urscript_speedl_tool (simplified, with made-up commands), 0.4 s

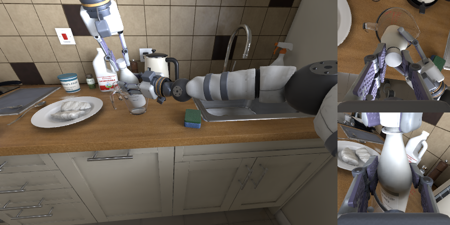R -153 159 484, -84 6 54, 48 -40 78, 53. L -158 80 447, 5 91 42, 95 -18 27, 27. Camera 322, 0 53 85, 100 0 0

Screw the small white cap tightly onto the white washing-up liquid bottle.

right: speedl(in_tool([0.000, 0.000, 0.000, 0.00, 0.00, 0.00]), a=5)
right: rq_move(161)
left: speedl(in_tool([-0.001, -0.001, 0.000, -0.01, -0.01, 2.01]), a=5)
left: rq_move(254)
